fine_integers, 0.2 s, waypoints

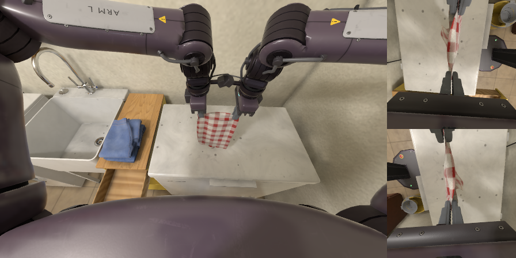R 443 -160 1164, 7 5 -100, 99 -8 7, 3. L 452 -30 1164, 6 -11 -99, -99 8 -7, 3. Base. Head 0 56. Camera 128 -1 1543, 56 0 -83, 0 -100 0
44279,-16028,116371,22883,21257,1326,332,45211,-3021,116362,21042,-22886,1948,263,0,0,0,1,9779

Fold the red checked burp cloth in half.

46866,-14690,116850,22618,21196,1710,413,47771,-1755,116767,21303,-22887,2216,374,-5,2,4,-4,9778
